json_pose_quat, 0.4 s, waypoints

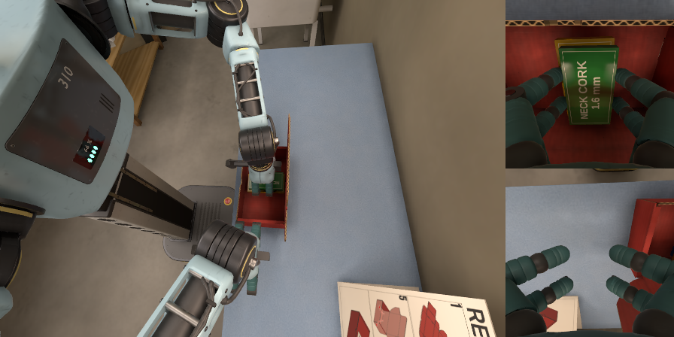R 382 -195 130, 0 0 -100, 2 100 0, 34, tips 19 -25 109, 19 25 110, -19 25 110, -19 -25 109. L 404 21 45, 1 1 -100, 3 100 1, 50, tips 19 32 130, 19 -34 131, -19 -33 131, -19 33 131. Base. Camera 458 -211 682, -13 39 -91, 99 6 -12
{"right": {"position": [0.382, -0.195, 0.130], "rotation": [0.002, 0.010, 1.000, 0.000], "gripper": 0.034, "thumb": [0.019, -0.025, 0.109], "index": [0.019, 0.025, 0.110], "middle": [-0.019, 0.025, 0.110], "ring": [-0.019, -0.025, 0.109]}, "left": {"position": [0.404, 0.021, 0.045], "rotation": [0.003, 0.017, 1.000, 0.003], "gripper": 0.050, "thumb": [0.019, 0.032, 0.130], "index": [0.019, -0.034, 0.131], "middle": [-0.019, -0.033, 0.131], "ring": [-0.019, 0.033, 0.131]}, "base": [0.000, 0.000, 0.000]}

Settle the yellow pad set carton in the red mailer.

{"right": {"position": [0.383, -0.195, 0.130], "rotation": [0.002, 0.010, 1.000, -0.001]}, "left": {"position": [0.404, 0.021, 0.042], "rotation": [0.002, 0.017, 1.000, 0.005], "gripper": 0.068, "thumb": [0.019, 0.043, 0.131], "index": [0.019, -0.044, 0.131], "middle": [-0.019, -0.043, 0.131], "ring": [-0.019, 0.043, 0.131]}}
